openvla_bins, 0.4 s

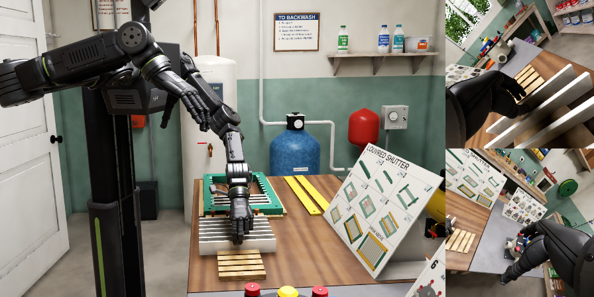R -82 -50 826, 2 98 22, 94 6 -32, 81, tips 13 -10 103, 18 89 104, 3 90 105, -11 90 102, -24 88 86. L 41 260 1102, 2 100 7, -6 -7 100, 15, tips 13 -26 105, 20 -53 105, 6 -53 105, -8 -34 55, -18 -32 50. Base. Camera 539, -2 -98 -21

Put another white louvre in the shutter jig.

128 128 128 128 128 128 255 128 128 128 128 128 128 128 128 128 128 128 128 128 128 128 128 128 128 128 128 128 22 128 124 128 128 132 128 128 133 128 128 128 128 128 128 128 128 128 128
